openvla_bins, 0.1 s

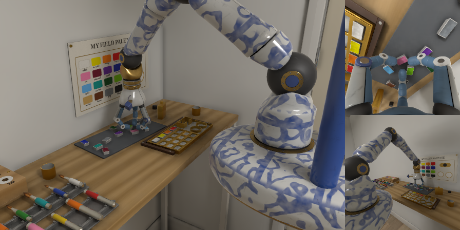R -138 45 1082, -1 93 37, -86 -20 48, 26, tips 0 -21 133, 18 11 133, -18 10 133. Base. Camera 474, 1 -93 -37

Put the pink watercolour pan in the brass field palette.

128 131 129 128 128 128 47 128 128 128 128 128 128 128 128 128 128 128 128
